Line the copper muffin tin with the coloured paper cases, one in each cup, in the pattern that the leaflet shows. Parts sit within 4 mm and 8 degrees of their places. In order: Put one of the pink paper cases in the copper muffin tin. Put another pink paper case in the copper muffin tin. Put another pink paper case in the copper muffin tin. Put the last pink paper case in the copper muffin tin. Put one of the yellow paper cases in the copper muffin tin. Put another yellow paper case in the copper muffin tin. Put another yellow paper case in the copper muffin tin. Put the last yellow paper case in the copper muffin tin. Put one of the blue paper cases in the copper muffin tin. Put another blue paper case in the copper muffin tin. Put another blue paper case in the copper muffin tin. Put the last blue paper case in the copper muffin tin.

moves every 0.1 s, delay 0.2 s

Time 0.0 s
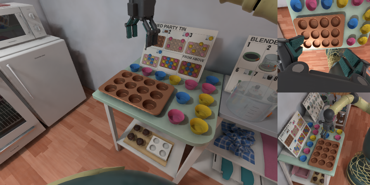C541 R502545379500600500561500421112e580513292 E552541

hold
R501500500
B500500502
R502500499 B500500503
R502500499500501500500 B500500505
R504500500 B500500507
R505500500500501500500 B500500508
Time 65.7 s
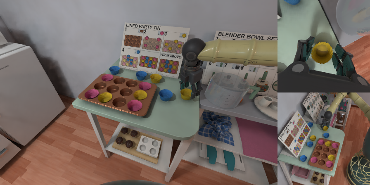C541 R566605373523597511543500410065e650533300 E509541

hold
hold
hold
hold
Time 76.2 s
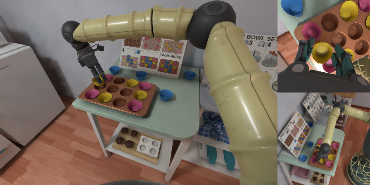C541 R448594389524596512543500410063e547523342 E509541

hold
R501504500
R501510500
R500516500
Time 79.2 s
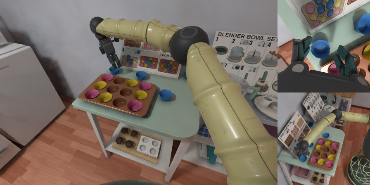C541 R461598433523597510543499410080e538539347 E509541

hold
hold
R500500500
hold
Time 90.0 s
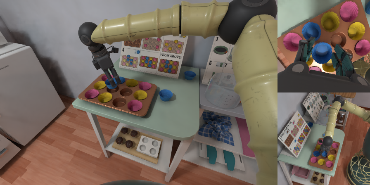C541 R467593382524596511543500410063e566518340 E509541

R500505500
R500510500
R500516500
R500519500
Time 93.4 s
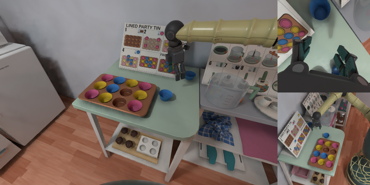C541 R553597400524597505521500402080e629526318 E509541

R545500524500504500500e511511496
R533503525500503500500
R522506523500503499500
R510506518
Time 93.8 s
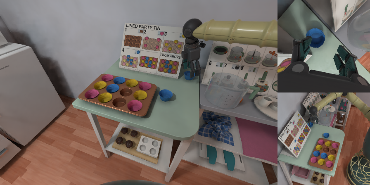C541 R575596408525597504514500401080e637530313 E509541

R501505512501502499500
R498503506
hold
R499500500
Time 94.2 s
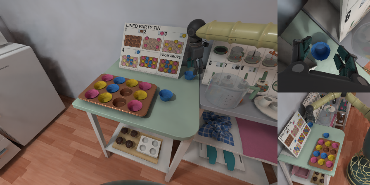C541 R584599417525597502510500400080e635532316 E509541

hold
hold
R499505500
R499511499
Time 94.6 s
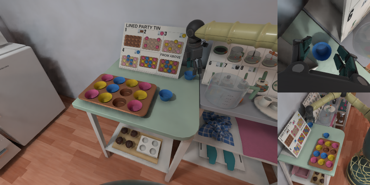C541 R584600418526597502509500400080e635532317 E509541

R499513499
R500511500
R499507500
R499503500
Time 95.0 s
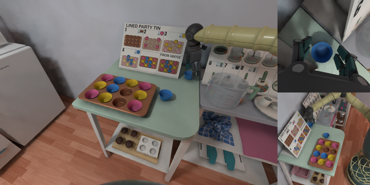C541 R584604417526597502510500400080e635534317 E509541

hold
R500500500500500500483
hold
hold
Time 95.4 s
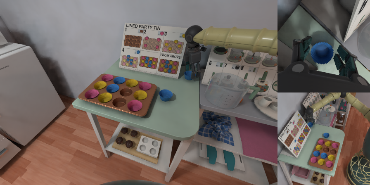C541 R583606418526597502510500400079e635535317 E509541

R499499500500500500493
hold
R500500500
hold
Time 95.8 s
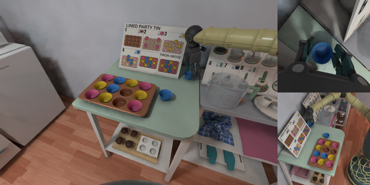C541 R583605418526597502510500400062e635535317 E509541

hold
hold
hold
hold
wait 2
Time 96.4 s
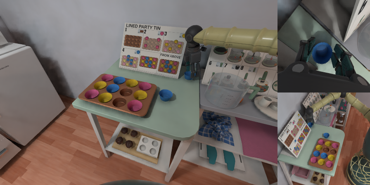C541 R584605418526597502510500400060e635535317 E509541

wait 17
R500493500500499500500
R499484499500498500500
R496474496500497500500
R491469492500496500500
R478474481500496500500
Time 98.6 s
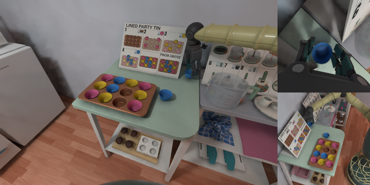C541 R583601417525597503512500401060e635533317 E509541

R466483470500496500500
R460492465500496500500e499491496
R457497466499496500500e496493500
R454501469499496500500e490493505
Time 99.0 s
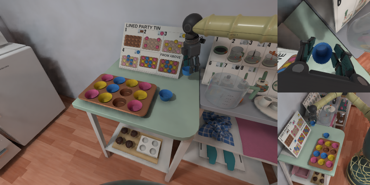C541 R572591408525597505518501402060e635527313 E509541

R451500474499496500500e485492508
R449500478499496500500e479492512
R447500482499496500500e474492516
R446500485500496500500
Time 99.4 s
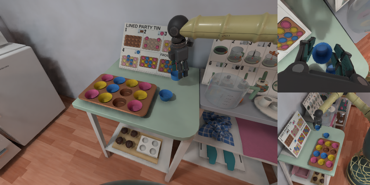C541 R552591395525597507524500403060e631523315 E509541

R446500485500496501500
R447501484499495501500
R447500485499495500500
R447500486500496500500
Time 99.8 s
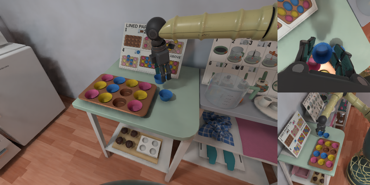C541 R528591388525597508531500405060e618519322 E509541

R447500485500496501500e465497516
R448501485500496501500e464499515
R450502486500496501500e463498514
R457503488500496500500e468499511
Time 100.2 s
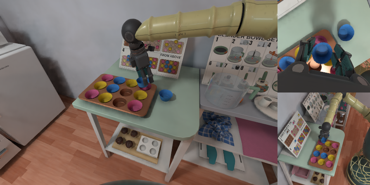C541 R505591381524597509537500407060e602516329 E509541

R467504490500496500500
R479506493500497501500
R488505496500498501500
R494503498
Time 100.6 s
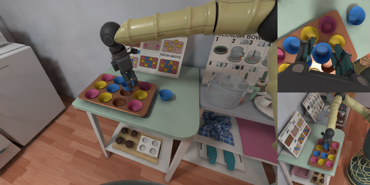C541 R489592376524596511542500409060e587515334 E509541

R498502500
hold
R500500500
hold
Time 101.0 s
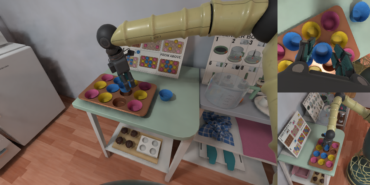C541 R485594375523597511543500410060e585516335 E509541

hold
R500505500
R501510500
R501516500
R500519500
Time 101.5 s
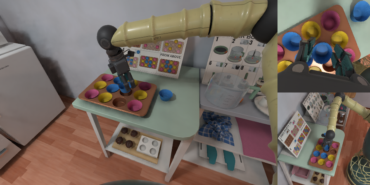C541 R485595375523597511543500410060e585516335 E509541

R499516500
R500511500
R500507499
R500504500500500500512
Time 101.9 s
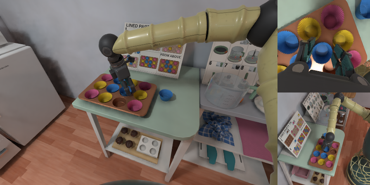C541 R485602375523597511543500410060e585519337 E509541

hold
hold
hold
hold
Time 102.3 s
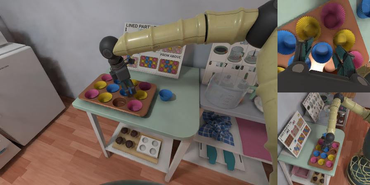C541 R486604375523597511543500410072e584520338 E509541

hold
R500492500
R502485499500500500508
R513483498
R527485498
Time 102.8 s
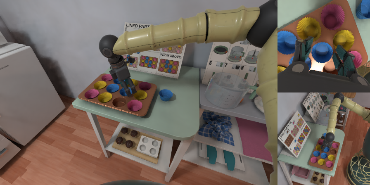C541 R486601375523597511543500410072e585520337 E509541

R542490497
R550495496
R553498496
R554500496e548506479
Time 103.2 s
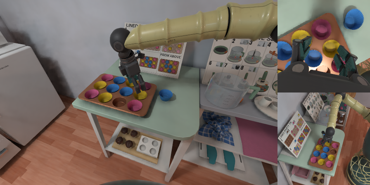C541 R500596374523597511543500410080e595517332 E509541

R553500496e547508478
R551501496
R542503496
R533505497
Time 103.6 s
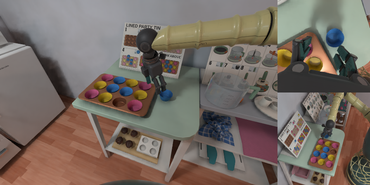C541 R523596373523597511543500410080e617519322 E509541

R521506499
R512505499
R505503499
R502501500
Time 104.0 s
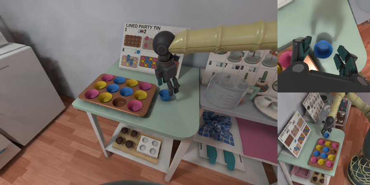C541 R536599372523597511543500410080e629521315 E509541

hold
hold
hold
R500505500
R500510500
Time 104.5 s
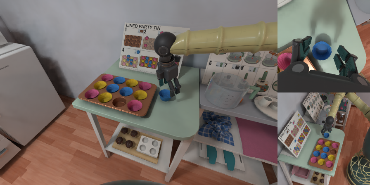C541 R537599371523597511543500410080e630522314 E509541

R500513500
R500511500
R499507500
R499504500
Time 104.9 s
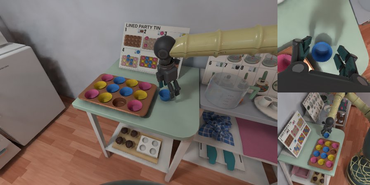C541 R537603371523597511543500410080e630523315 E509541

hold
hold
R500499500500500500482
hold
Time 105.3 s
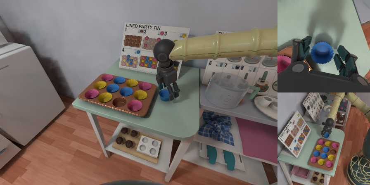C541 R537605372523597511543500410080e630524316 E509541

hold
hold
hold
hold
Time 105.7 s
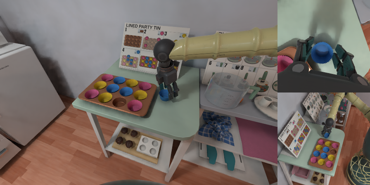C541 R537605372523597511543500410067e630524316 E509541

hold
R500501500500500500497
hold
R500501500500500500496
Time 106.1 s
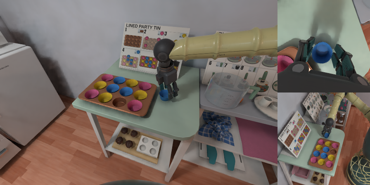C541 R537605372523597511543500410063e630524316 E509541

R500501500500500500490
R500501500500500500510
hold
hold
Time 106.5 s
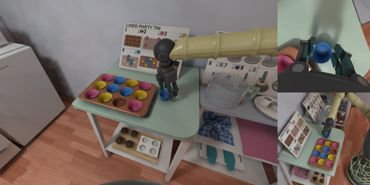C541 R537605372523597511543500410058e630524316 E509541

R499500500500500500491
hold
R500500500
R500500500500500500496
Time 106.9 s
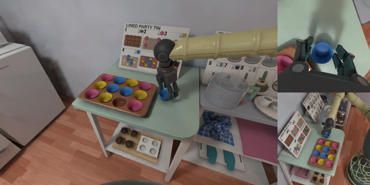C541 R537605372523597511543500410067e630524316 E509541

hold
hold
hold
hold
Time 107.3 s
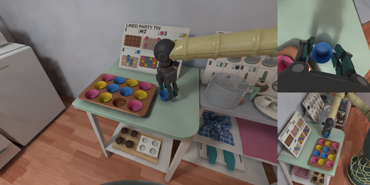C541 R537605372523597511543500410063e630524316 E509541

hold
R500494500
R499486500
R497477499
R493472498
